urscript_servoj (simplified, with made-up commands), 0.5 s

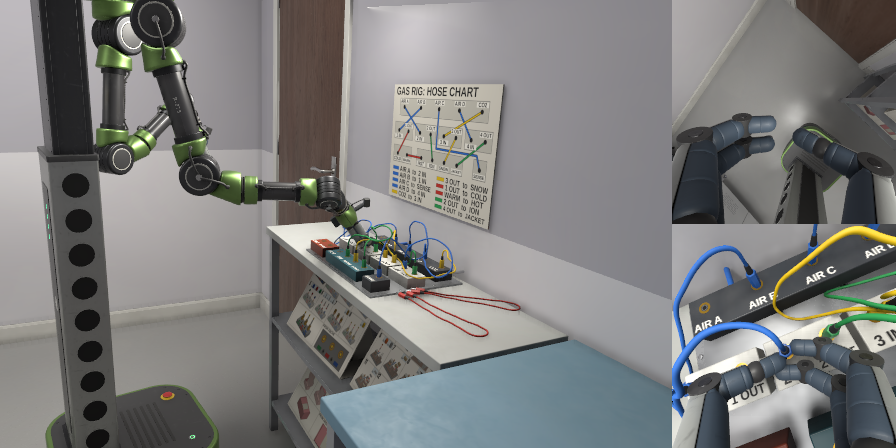R joints 23 7 81 51 -59 65, 632 -368 895, 57 -20 -80, -44 -89 -8, 0, tips 0 -7 127, 12 14 132, -12 -2 126. L joints 26 -14 140 27 -110 100, 359 342 1057, 11 33 -94, 48 -84 -24, 16, tips 0 17 130, 12 -16 131, -12 -16 130. Torso joints 743. Base. Camera -300 -1572 1334, 54 80 -24, 83 -55 3
right: servoj([0.3989, 0.1289, 1.4061, 0.8891, -1.0273, 1.1314])
right: rq_move(255)
right: set_thumb([0.000, -0.007, 0.127])
right: set_index([0.012, 0.014, 0.132])
right: set_middle([-0.012, -0.002, 0.126])
left: servoj([0.4520, -0.2465, 2.4521, 0.4752, -1.9116, 1.7482])
left: rq_move(223)
left: set_thumb([0.000, 0.017, 0.130])
left: set_index([0.012, -0.016, 0.131])
left: set_middle([-0.012, -0.016, 0.130])
set_torso([0.743])
set_base([0.000, 0.000, 0.0000])

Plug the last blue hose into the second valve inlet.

right: servoj([0.3964, 0.1253, 1.3982, 0.8874, -1.0230, 1.1323])
right: set_thumb([0.000, 0.012, 0.112])
right: set_index([0.012, -0.008, 0.118])
right: set_middle([-0.012, -0.011, 0.120])
left: servoj([0.4507, -0.2447, 2.4512, 0.4747, -1.9125, 1.7498])
left: rq_move(222)
left: set_thumb([0.000, 0.018, 0.130])
left: set_middle([-0.012, -0.015, 0.131])
set_base([0.000, 0.000, -0.0007])
